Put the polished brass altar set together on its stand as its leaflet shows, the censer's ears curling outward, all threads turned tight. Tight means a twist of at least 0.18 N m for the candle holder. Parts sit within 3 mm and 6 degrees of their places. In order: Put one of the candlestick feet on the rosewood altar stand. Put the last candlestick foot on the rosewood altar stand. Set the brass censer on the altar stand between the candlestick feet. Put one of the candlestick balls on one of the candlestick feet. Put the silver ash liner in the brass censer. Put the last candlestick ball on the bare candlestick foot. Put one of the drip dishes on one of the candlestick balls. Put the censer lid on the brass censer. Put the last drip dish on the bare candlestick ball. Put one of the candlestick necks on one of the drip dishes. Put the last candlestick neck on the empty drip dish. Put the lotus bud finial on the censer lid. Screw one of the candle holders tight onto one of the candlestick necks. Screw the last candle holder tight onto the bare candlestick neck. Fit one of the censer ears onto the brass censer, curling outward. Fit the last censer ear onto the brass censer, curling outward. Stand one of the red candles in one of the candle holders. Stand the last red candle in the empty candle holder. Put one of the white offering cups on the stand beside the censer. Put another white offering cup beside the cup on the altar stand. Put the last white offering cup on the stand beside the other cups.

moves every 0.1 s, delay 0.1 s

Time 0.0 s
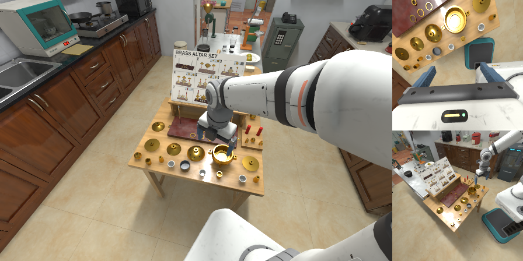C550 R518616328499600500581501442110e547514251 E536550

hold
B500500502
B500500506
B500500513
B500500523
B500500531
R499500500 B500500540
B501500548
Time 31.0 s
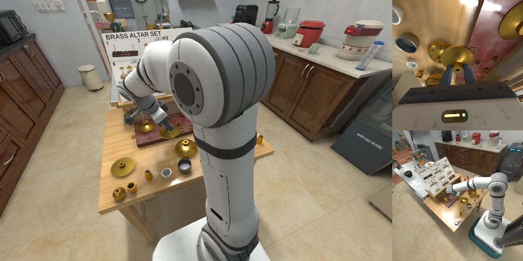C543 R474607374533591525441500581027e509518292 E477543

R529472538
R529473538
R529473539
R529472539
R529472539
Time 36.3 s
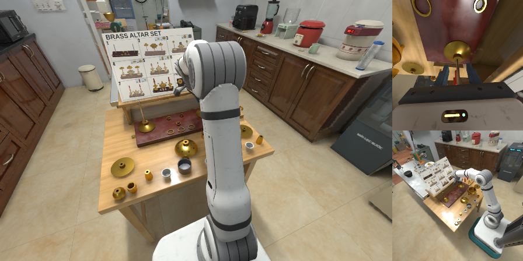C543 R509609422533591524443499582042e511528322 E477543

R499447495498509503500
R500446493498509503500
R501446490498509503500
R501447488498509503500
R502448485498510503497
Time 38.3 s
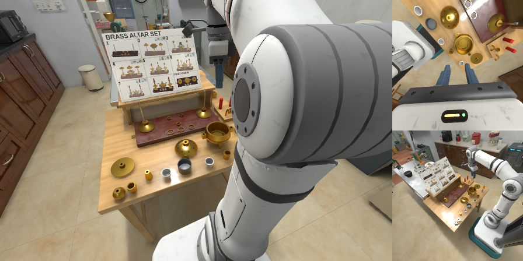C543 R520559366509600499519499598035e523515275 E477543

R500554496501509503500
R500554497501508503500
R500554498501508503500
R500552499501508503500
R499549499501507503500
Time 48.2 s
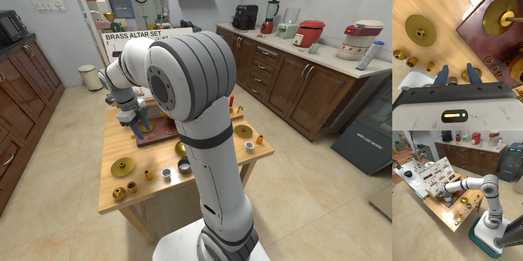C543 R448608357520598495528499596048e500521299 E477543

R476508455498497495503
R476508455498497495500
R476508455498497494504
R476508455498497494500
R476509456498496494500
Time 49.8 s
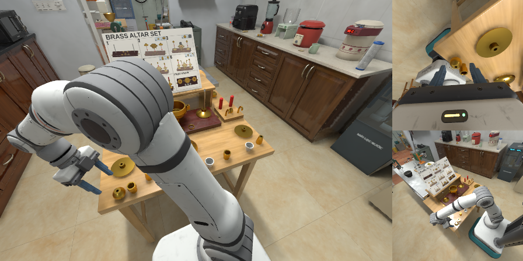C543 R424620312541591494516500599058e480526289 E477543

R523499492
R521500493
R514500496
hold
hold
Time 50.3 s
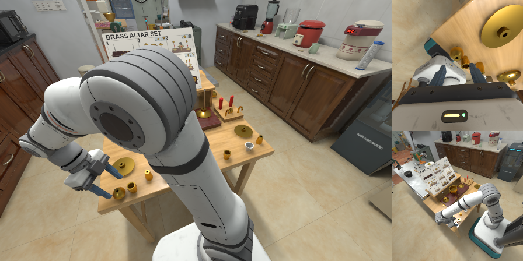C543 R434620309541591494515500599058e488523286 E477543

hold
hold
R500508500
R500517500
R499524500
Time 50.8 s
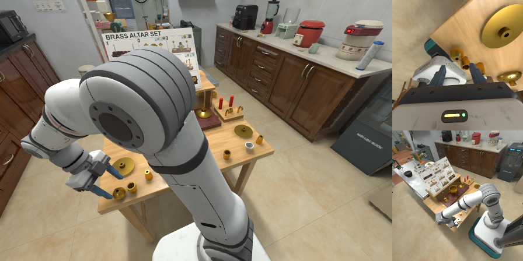C543 R434622309541591494515500599058e487523287 E477543

R499527500
R500524500
R501518500
R500509500
hold
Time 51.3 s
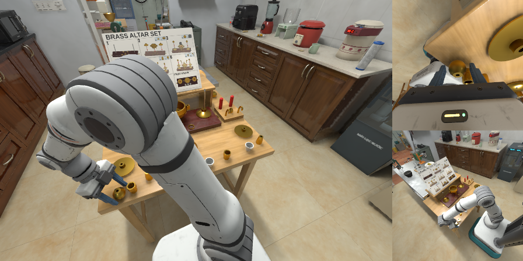C543 R434634309541591494515500599058e481526289 E477543

hold
R500499500500500500460
R500500500500500500460
R500500500500500500460
R501500499500500500460
R501500500500500500460
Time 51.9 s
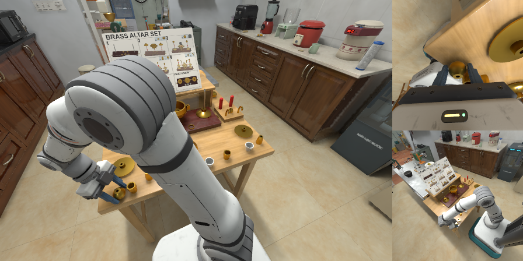C543 R434634309541591494515500599043e481526289 E477543

R500500500500500500461
hold
hold
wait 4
R500491500
R500479501500499500500
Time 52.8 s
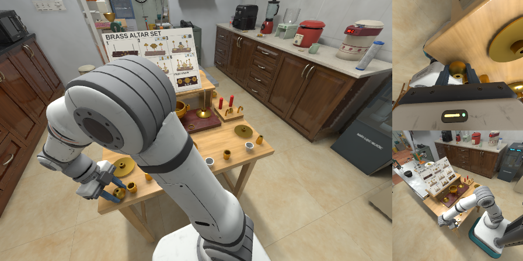C543 R434634309541591494515500599038e481526289 E477543

R500465504500495500500
R500454508500492500500
R501450515500491500500
R501451523500490499500
R501455531500488499500
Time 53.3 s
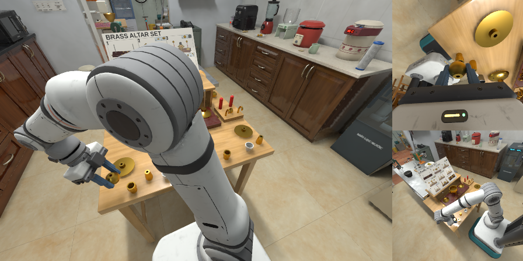C543 R434612314541591499503500600038e490522286 E477543

R502460538500487499500
R503466544500488500500
R502473548500488500500
R502479551501488500500
R503483553501488500500
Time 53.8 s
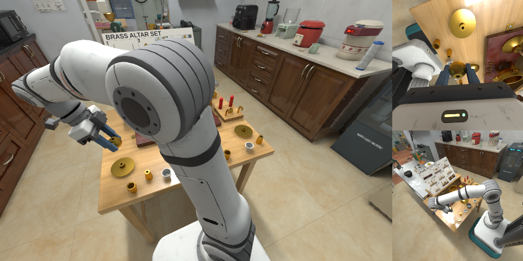C543 R435593336540591508480500598038e493521290 E477543

R503487555501488500500
R502490556501488499500
R502491556500489499500
R502492556500489500500
R503492556501489501500
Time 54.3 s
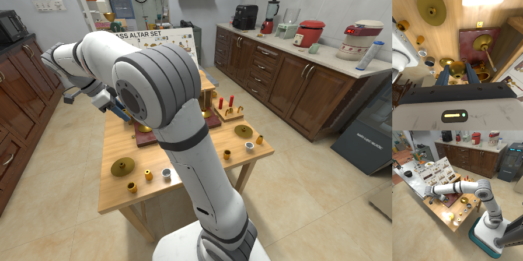C543 R437586369538591517458501591038e488526302 E477543

R502493555501489500500
R502495552501489500500
R501500547501490500500
R501505532501492500500
R500510516501495500500
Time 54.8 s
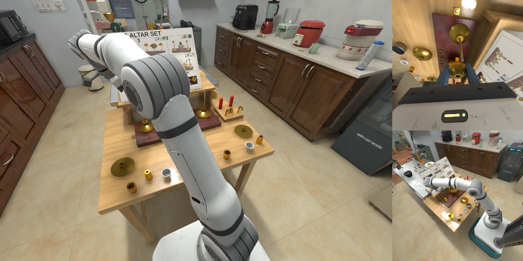C543 R438584393534591524443500582038e484532313 E477543

R499508505
hold
R499500500
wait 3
R500500500
R501502499
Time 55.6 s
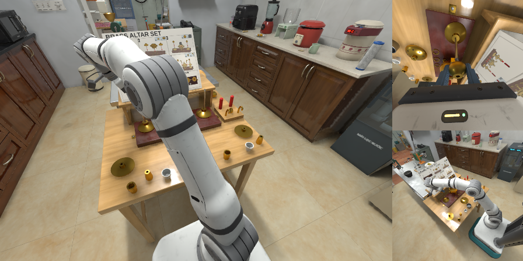C543 R438587396533591525441499581038e483533315 E477543

R501504499
R500504499
R500504500
R500505500
R500504500
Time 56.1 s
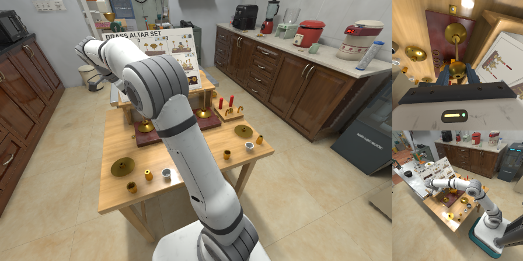C543 R438589395533591525441499581038e484533315 E477543

R500505500
R500503499
hold
hold
hold
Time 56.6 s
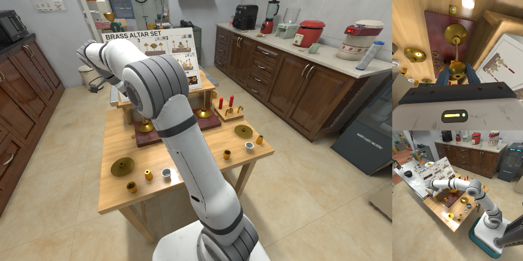C543 R438591395533591525441499581038e484533315 E477543

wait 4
R500508499
R500518499
R499526499
R500530499
R499532499
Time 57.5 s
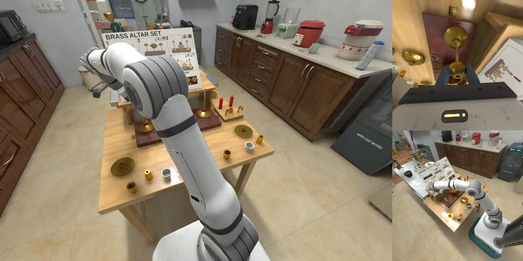C543 R438600395534591526441499581038e483534315 E477543

R499532499
R500529499
R499526499
R500520499
R500515499500500500516
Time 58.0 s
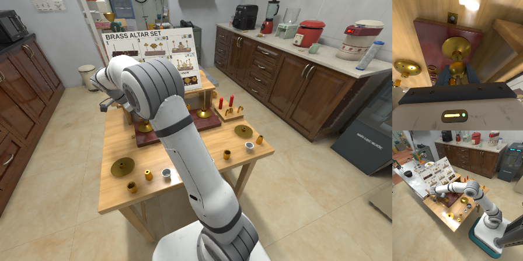C543 R438614395534591526441499581038e481535317 E477543

R500508499
hold
hold
R500500500
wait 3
R497491498
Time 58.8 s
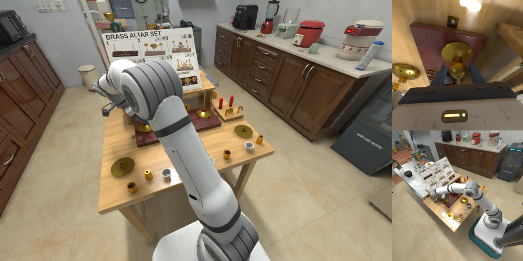C543 R438618395534591526441499581054e480536318 E477543

R494483496
R493475494499501500500
R494471494499503501500
R496461495499506502500
R499452494498510503500
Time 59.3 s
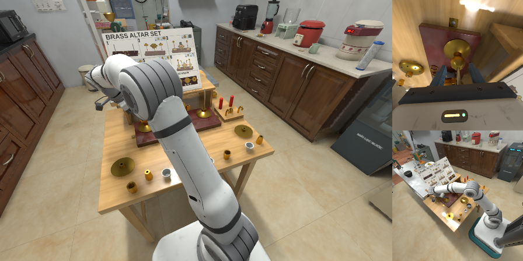C543 R435609393533591524442499582054e481535316 E477543

R502448492498514504500
R505448489498516505504
R510452482497518506500
R516458475497521506506
R523473468498522507500
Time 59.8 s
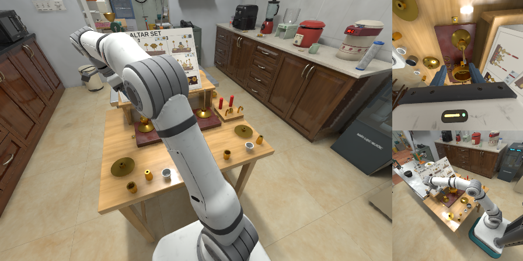C543 R437582387530595512465499594058e484532314 E477543

R528490463499522507500
R531507461499521506500
R531519461499519506504
R531525463499517506500
R532526464500516505500
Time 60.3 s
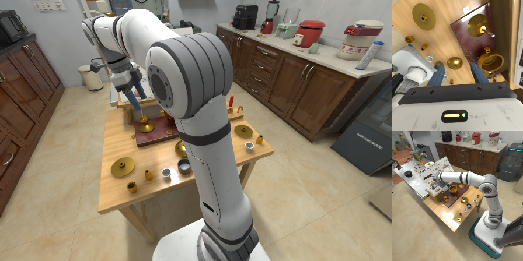C543 R452579368520598500504499600064e502521299 E477543

R532528467501516505500
R532529468501516505504
R533531470501515505500
R533533473501515505500
R533534475502515505500
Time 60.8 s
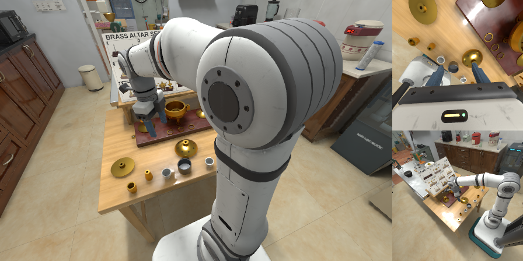C543 R469595351510599497533500594068e518516281 E477543

R533535478502514504503
R532536480502514503500
R529536483502513503500
R520530487502510503500
R512522493502507502500
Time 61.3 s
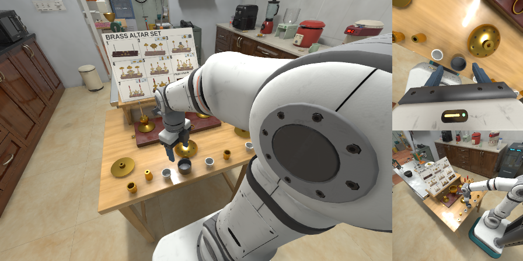C543 R486615339501600499557500582071e527516267 E477543

R505511497
R501503499500501500500
hold
hold
hold
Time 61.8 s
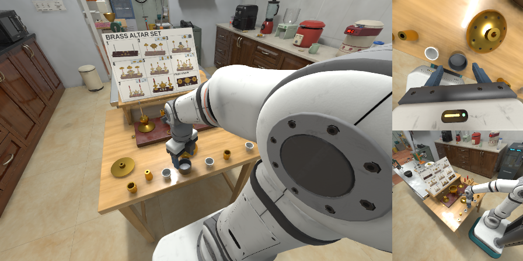C543 R489621338499600500563500578071e528516266 E477543

R500505500
R500511500
R500516500
R500518501
R500516501
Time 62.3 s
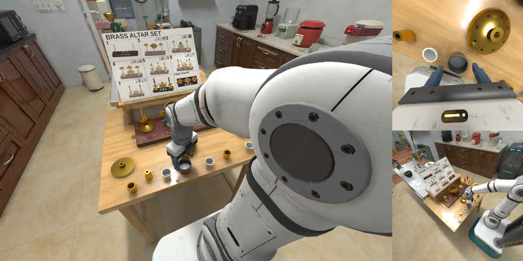C543 R489625338499600500563500578071e526516269 E477543

R500513500
hold
R500502500
hold
R500500500500500500460
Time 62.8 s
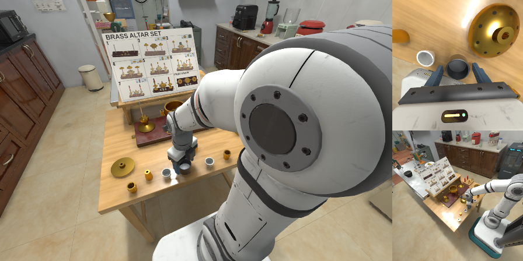C543 R489631338499600500563500578071e524515272 E477543

R500500500500500500460
R500500500500500500460
R500500500500500500460
R500499500500500500460
R500499500500500500490
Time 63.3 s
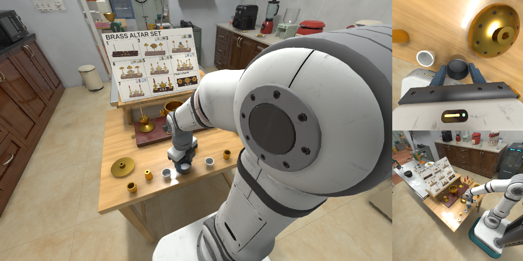C543 R489631338499600500563500578055e524515272 E477543

R500500500500500500490
R500500500500500500490
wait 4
R500490500
R500479501500501500500
R499466506500504500500
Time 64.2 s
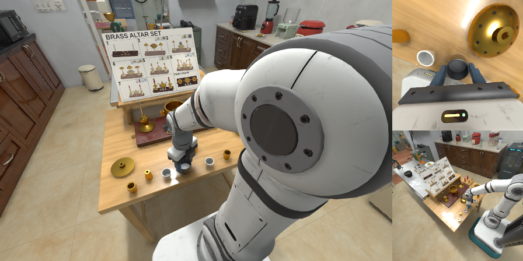C543 R489629338499600500562500578055e525516271 E477543

R497458512500507500500
R495456523500509500500
R493459533500510500500
R491467542499510500500
R490475547500510500500
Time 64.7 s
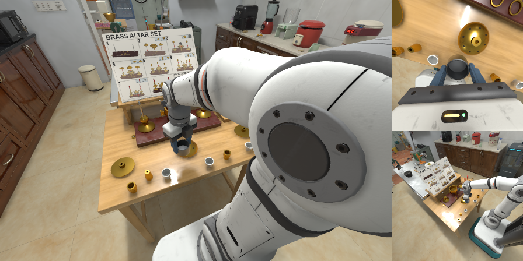C543 R487608347499600500572500569055e526516269 E477543

R490483551500509499500
R489487552500509499500
R489491553501509500500
R489493553501509501500
R489494553501509500500
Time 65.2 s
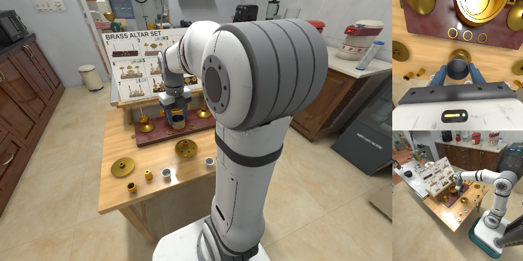C543 R482598374500600500583500556055e517517291 E477543

R489495554501508500500
R489496553501508500500
R490498550500509500500
R492504540500508500500
R494511527501505500500
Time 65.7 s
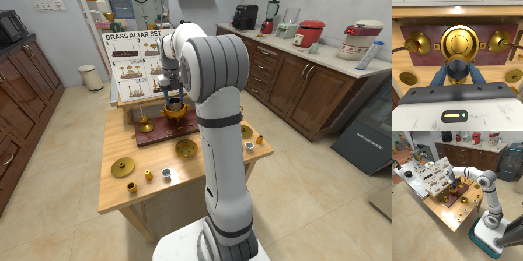C543 R475596404500600499592500540055e507528320 E477543

R497519513501503501500
R499525504
R500526500
R500522499
R500513499
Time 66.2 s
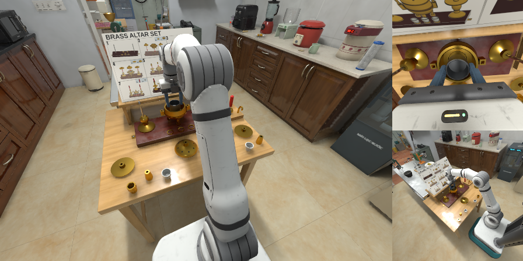C543 R474606410499600500593501536055e506530324 E477543

hold
hold
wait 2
R500501500
R501502500
R501504500
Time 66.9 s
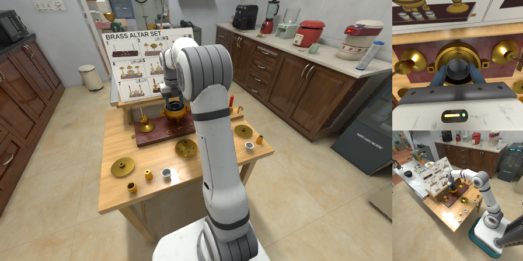C543 R474610410499600500593501536055e505531324 E477543

R501504500
R500504500
R500503500
R500503499
R500503499
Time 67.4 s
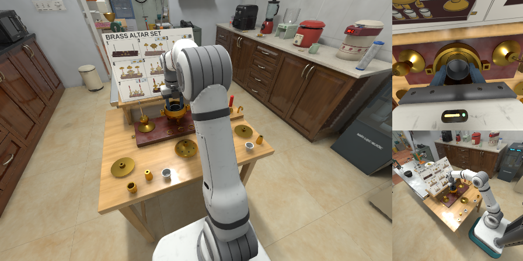C543 R474612410499600500593501536055e505531325 E477543

R500503500
hold
hold
R500500500
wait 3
R500500500500500500510
